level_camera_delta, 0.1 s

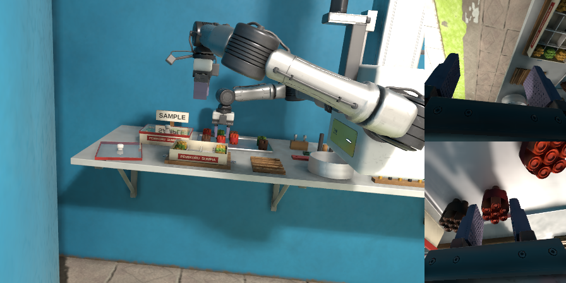R 71 349 1533, 0 100 0, 100 0 -5, 39. L -24 120 1070, 0 100 0, 4 0 100, 94. Base. Camera 407, 2 24 97, 100 -8 0

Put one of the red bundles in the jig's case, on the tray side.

R500497500500500500497 B500500500
